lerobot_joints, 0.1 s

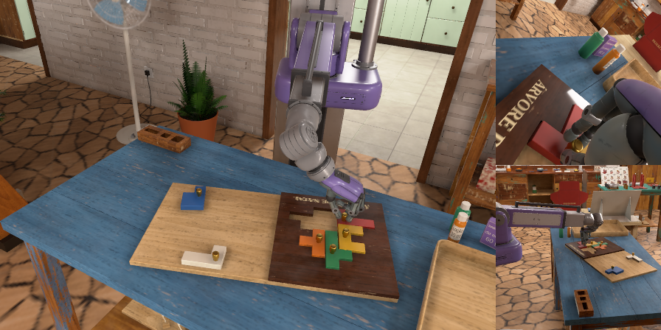R joints 3 81 100 42 -84 -98, 612 96 44, 1 8 -100, 1 100 9, 6, tips 15 34 123, 24 54 121, 6 57 124, -8 30 68, -17 31 61. Torso joints 624. Camera 1398 -34 661, -83 -11 -54, -15 99 3
{"j1.pos": 3.3, "j2.pos": 81.2, "j3.pos": 100.1, "j4.pos": 42.1, "j5.pos": -84.5, "j6.pos": -98.2, "grip.pos": 7, "thumb_x.pos": 15.1, "thumb_y.pos": 34.2, "thumb_z.pos": 122.5, "index_x.pos": 23.6, "index_y.pos": 54.0, "index_z.pos": 121.0, "middle_x.pos": 5.7, "middle_y.pos": 57.4, "middle_z.pos": 124.3, "ring_x.pos": -8.4, "ring_y.pos": 29.8, "ring_z.pos": 68.3, "little_x.pos": -17.2, "little_y.pos": 31.0, "little_z.pos": 60.5, "t1.pos": 624.0}

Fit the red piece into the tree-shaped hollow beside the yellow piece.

{"j1.pos": 3.2, "j2.pos": 81.2, "j3.pos": 99.8, "j4.pos": 42.1, "j5.pos": -84.5, "j6.pos": -98.2, "grip.pos": 10, "thumb_x.pos": 15.3, "thumb_y.pos": 32.2, "thumb_z.pos": 122.3, "index_x.pos": 23.6, "index_y.pos": 55.0, "index_z.pos": 121.0, "middle_x.pos": 5.8, "middle_y.pos": 59.5, "middle_z.pos": 124.4, "ring_x.pos": -8.8, "ring_y.pos": 29.8, "ring_z.pos": 66.8, "little_x.pos": -17.2, "little_y.pos": 30.0, "little_z.pos": 60.5, "t1.pos": 623.9}
